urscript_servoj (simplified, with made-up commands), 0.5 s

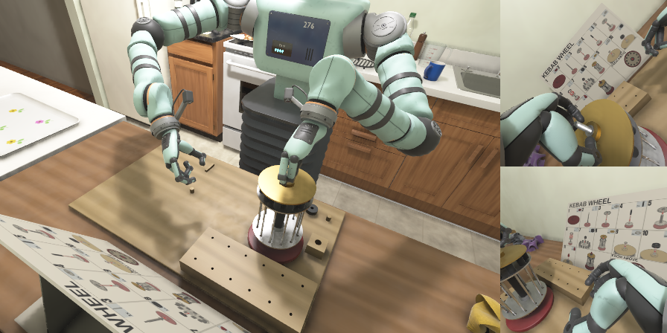R joints 71 43 -77 80 -80 27 -147, 555 -4 150, -26 74 -62, 96 24 -11, 26, tips 13 13 91, 14 66 92, 5 37 62. L joints 46 40 -26 111 71 -117 84, 526 186 205, 6 0 -100, -100 0 -6, 16, tips 14 -19 91, 14 -57 91, 5 -37 62. Torso joints 341. Base. Camera 914 287 541, -71 -34 -62, -48 87 7
right: servoj([1.2395, 0.7556, -1.3387, 1.3995, -1.3983, 0.4691, -2.5699])
right: rq_move(174)
right: set_thumb([0.013, 0.013, 0.091])
right: set_index([0.014, 0.066, 0.092])
right: set_middle([0.005, 0.037, 0.062])
left: servoj([0.8007, 0.6907, -0.4488, 1.9360, 1.2367, -2.0344, 1.4596])
left: rq_move(206)
left: set_thumb([0.014, -0.019, 0.091])
left: set_index([0.014, -0.057, 0.091])
left: set_middle([0.005, -0.037, 0.062])
set_torso([0.341])
set_base([0.000, 0.000, 0.0000])

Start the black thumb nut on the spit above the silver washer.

right: rq_move(175)
right: set_thumb([0.013, 0.012, 0.091])
left: servoj([0.8272, 0.6967, -0.4420, 1.9390, 1.2771, -2.0702, 1.4824])
left: rq_move(215)
left: set_thumb([0.015, -0.021, 0.091])
left: set_index([0.014, -0.057, 0.092])
set_base([0.000, 0.000, -0.0001])
